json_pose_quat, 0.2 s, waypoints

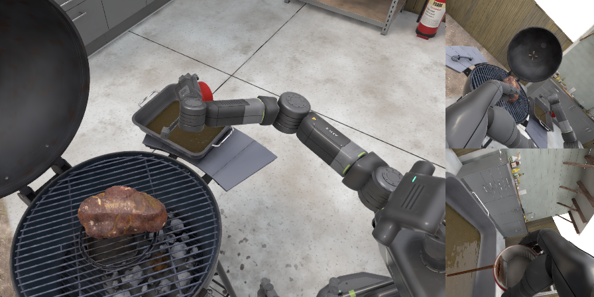R 546 -652 146, -43 -55 -72, 43 -82 37, 83, tips 15 -8 124, 21 90 125, 4 91 125, -13 87 122, -28 85 109. L 452 37 318, -17 -97 -19, -99 17 4, 96, tips 15 12 123, 21 -106 124, 4 -106 125, -13 -107 122, -28 -104 102. Camera 627 254 971, -12 -63 -77, -98 18 0
{"right": {"position": [0.546, -0.652, 0.146], "rotation": [0.251, 0.914, 0.157, -0.278], "gripper": 0.083, "thumb": [0.015, -0.008, 0.124], "index": [0.021, 0.090, 0.125], "middle": [0.004, 0.091, 0.125], "ring": [-0.013, 0.087, 0.122], "little": [-0.028, 0.085, 0.109]}, "left": {"position": [0.452, 0.037, 0.318], "rotation": [0.497, 0.507, -0.580, 0.399], "gripper": 0.096, "thumb": [0.015, 0.012, 0.123], "index": [0.021, -0.106, 0.124], "middle": [0.004, -0.106, 0.125], "ring": [-0.013, -0.107, 0.122], "little": [-0.028, -0.104, 0.102]}}

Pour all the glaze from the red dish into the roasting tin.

{"right": {"position": [0.551, -0.649, 0.147], "rotation": [0.270, 0.888, 0.158, -0.338], "gripper": 0.068, "thumb": [0.014, 0.017, 0.127], "index": [0.021, 0.072, 0.124], "middle": [0.005, 0.079, 0.124], "ring": [-0.012, 0.083, 0.122]}, "left": {"position": [0.452, 0.038, 0.318]}}
